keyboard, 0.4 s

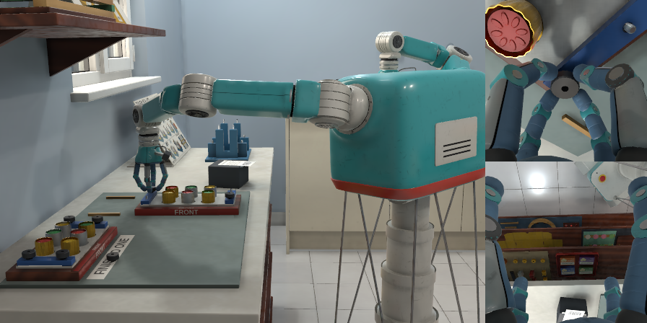R 476 200 1831, 0 100 0, -77 0 -63, 126, tips 0 -73 123, 72 0 123, 0 72 123, -72 0 123. L -278 393 1583, 0 100 0, -4 0 -100, 24, tips 0 18 123, 20 0 123, 0 -19 124, -18 0 123. Base. Camera 457, 0 20 98, 100 2 0

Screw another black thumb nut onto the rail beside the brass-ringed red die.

L> e51 x19 thumb 0 -18 -12 index -24 0 -17 middle 0 26 -20 ring 26 0 -19
